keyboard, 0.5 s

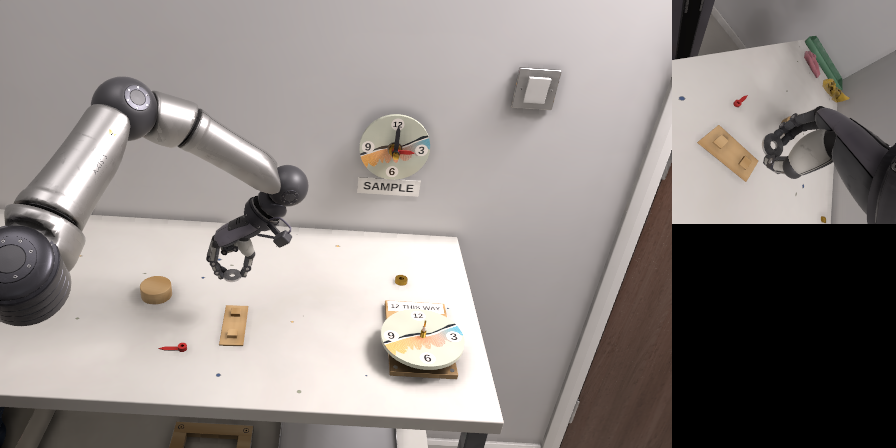R -145 715 938, 0 100 0, -100 0 -1, 24, tips 13 19 104, 20 57 105, 6 55 104, -8 36 47. Base. Camera 830, 3 54 84, 100 -6 0

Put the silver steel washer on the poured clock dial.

> d1 f1 x15 middle 0 1 1 B 0 -89 -0.1
